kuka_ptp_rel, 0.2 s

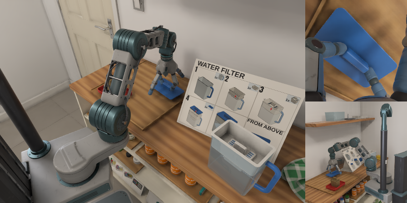R joints -7 -25 32 84 0 64 -69, 600 257 51, 0 0 -100, -19 98 0, 54, tips 0 -37 156, 113 0 147, 0 36 157, -113 0 147. Torso joints 573. Base. Camera 118 -559 749, 33 69 -65, 88 -47 -5

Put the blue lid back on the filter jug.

PTP_REL {A1 0.91, A2 -0.90, A3 -5.61, A4 2.74, A5 0.00, A6 2.85, A7 -0.01}
GRIP(39.4)
SET_index({index_x -4.0, index_y 0.0, index_z 2.8})
SET_ring({ring_x 4.1, ring_y 0.0, ring_z 2.9})
